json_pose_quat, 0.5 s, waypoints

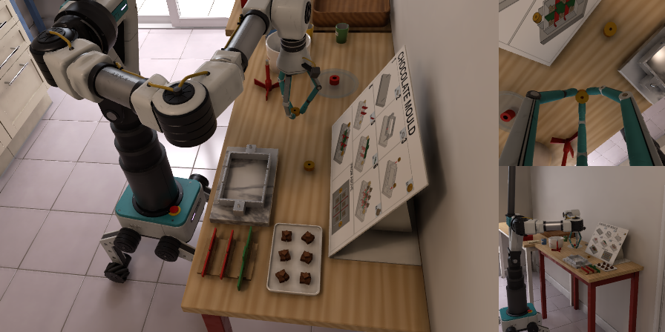R 542 -2 69, 1 1 -100, -95 -33 -2, 21, tips 0 -17 198, 15 8 199, -15 9 199. Base. Camera 723 -892 847, -24 63 -74, 96 26 -8
{"arm": {"position": [0.542, -0.002, 0.069], "rotation": [0.007, -0.814, 0.580, -0.004], "gripper": 0.021, "thumb": [0.000, -0.017, 0.198], "index": [0.015, 0.008, 0.199], "middle": [-0.015, 0.009, 0.199]}, "base": [0.000, 0.000, 0.000]}

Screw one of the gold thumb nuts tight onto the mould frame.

{"arm": {"position": [0.461, -0.117, 0.091], "rotation": [-0.001, -0.946, 0.324, -0.002], "gripper": 0.007, "thumb": [0.000, -0.005, 0.195], "index": [-0.001, -0.001, 0.193], "middle": [0.001, -0.001, 0.193]}, "base": [0.000, 0.001, 0.000]}
